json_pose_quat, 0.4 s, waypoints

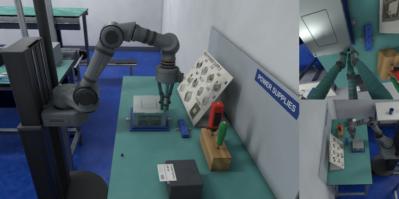R 529 -112 116, -2 -8 -100, 87 50 -6, 12. Base. Camera 400 -1067 688, 5 87 -48, 100 -4 3
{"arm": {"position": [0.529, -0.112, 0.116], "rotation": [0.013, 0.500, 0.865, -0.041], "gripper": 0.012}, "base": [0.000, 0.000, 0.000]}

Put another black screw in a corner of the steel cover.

{"arm": {"position": [0.529, -0.112, 0.111], "gripper": 0.010}}
